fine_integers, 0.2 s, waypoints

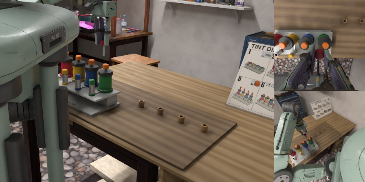R 549 -177 272, 0 -1 -100, -57 -82 0, 20. Base. Camera -534 -393 498, 93 6 -36, 9 -99 6
54876,-17721,27178,29937,-9359,41,2014,0,0,0

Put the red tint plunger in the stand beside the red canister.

56158,-12736,27278,29989,-9385,-15,1027,-6,-1,-2
